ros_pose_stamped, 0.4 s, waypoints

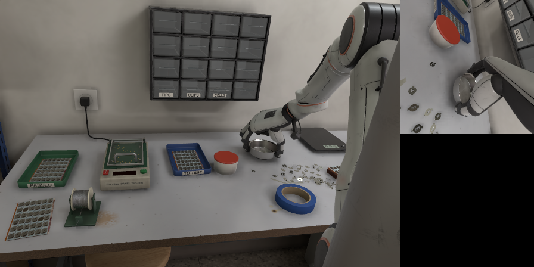R 730 -143 28, 31 -24 -92, 60 80 0, 90, tips 22 9 177, 34 120 178, 9 121 178, -14 58 85, -30 57 77. Camera -172 303 515, 89 -20 -41, -19 -98 7
pose: {position: {x: 0.7299, y: -0.1428, z: 0.0280}, orientation: {x: 0.308, y: 0.930, z: -0.065, w: 0.191}}
gripper: {position: 0.0899}
thumb: {thumb_x: 0.0221, thumb_y: 0.0093, thumb_z: 0.1768}
index: {index_x: 0.0336, index_y: 0.1200, index_z: 0.1779}
middle: {middle_x: 0.0090, middle_y: 0.1210, middle_z: 0.1776}
ring: {ring_x: -0.0136, ring_y: 0.0577, ring_z: 0.0854}
little: {little_x: -0.0301, little_y: 0.0572, little_z: 0.0771}

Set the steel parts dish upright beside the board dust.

pose: {position: {x: 0.7303, y: -0.1410, z: 0.0420}, orientation: {x: 0.308, y: 0.930, z: -0.065, w: 0.190}}
gripper: {position: 0.0754}
thumb: {thumb_x: 0.0225, thumb_y: 0.0310, thumb_z: 0.1759}
index: {index_x: 0.0326, index_y: 0.1086, index_z: 0.1773}
middle: {middle_x: 0.0089, middle_y: 0.1075, middle_z: 0.1758}
ring: {ring_x: -0.0146, ring_y: 0.0589, ring_z: 0.0807}
little: {little_x: -0.0302, little_y: 0.0584, little_z: 0.0736}
